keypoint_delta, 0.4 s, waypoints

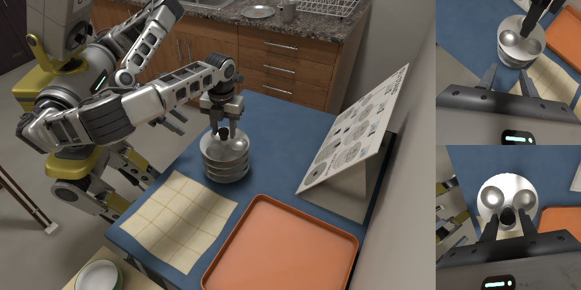R -21 559 620, 0 100 0, 93 0 -37, 43. L -146 558 659, 66 75 -4, -7 1 -100, 48. Base. Camera 1569, -5 70 71, 100 7 0

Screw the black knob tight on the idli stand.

R500501499494499493507499504 L500500500 B500500500
